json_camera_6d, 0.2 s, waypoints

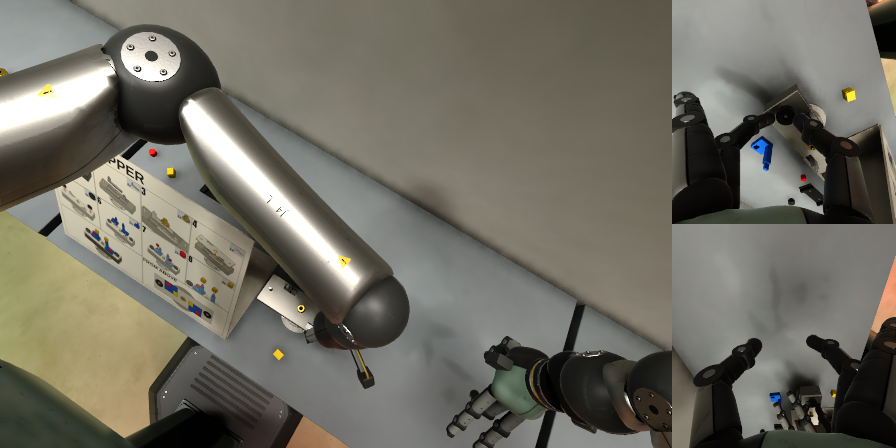R 251 257 552, -11 37 92, -52 77 -37, 52, tips 0 -35 145, 23 103 129, 0 34 147, -23 103 129. L -2 194 612, -12 36 93, -94 26 -22, 20, tips 0 20 145, 23 -96 135, 0 -18 146, -23 -102 129. Base. Camera 1582, 11 -36 -93
{"right": {"position": [0.251, 0.257, 0.552], "rotation": [0.849, 0.519, -0.102, -0.516, 0.772, -0.370], "gripper": 0.052, "thumb": [0.000, -0.035, 0.145], "index": [0.023, 0.103, 0.129], "middle": [0.000, 0.034, 0.147], "ring": [-0.023, 0.103, 0.129]}, "left": {"position": [-0.002, 0.194, 0.612], "rotation": [0.320, 0.896, -0.306, -0.940, 0.261, -0.218], "gripper": 0.020, "thumb": [0.000, 0.020, 0.145], "index": [0.023, -0.096, 0.135], "middle": [0.000, -0.018, 0.146], "ring": [-0.023, -0.102, 0.129]}, "base": [0.000, 0.000, 0.000]}

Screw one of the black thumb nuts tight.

{"right": {"position": [0.252, 0.257, 0.552], "rotation": [0.849, 0.519, -0.103, -0.517, 0.772, -0.370], "gripper": 0.052, "thumb": [0.000, -0.036, 0.145], "index": [0.023, 0.103, 0.129], "middle": [0.000, 0.034, 0.147], "ring": [-0.023, 0.103, 0.129]}, "left": {"position": [-0.002, 0.194, 0.612], "rotation": [0.315, 0.898, -0.307, -0.942, 0.257, -0.215], "gripper": 0.020, "thumb": [0.000, 0.020, 0.145], "index": [0.023, -0.103, 0.129], "middle": [0.000, -0.018, 0.147], "ring": [-0.023, -0.102, 0.129]}, "base": [0.000, 0.000, 0.000]}
